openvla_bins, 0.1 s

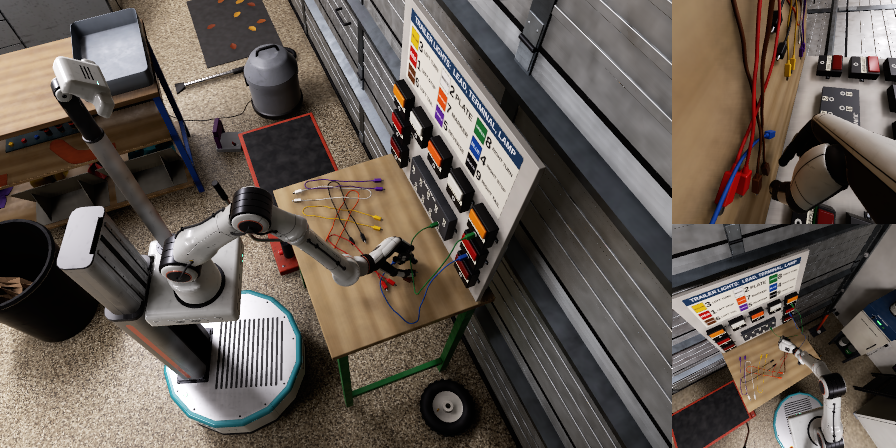R 262 148 1691, 84 42 34, 21 -83 51, 11, tips 21 42 177, 23 92 178, 7 57 91, -14 57 94, -30 56 85. Base. Camera 1564, -5 -53 -85

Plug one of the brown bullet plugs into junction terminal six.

126 127 129 128 128 128 20 128 128 128 128 128 128 128 128 128 128 128 128 128 128 128 128 128 128
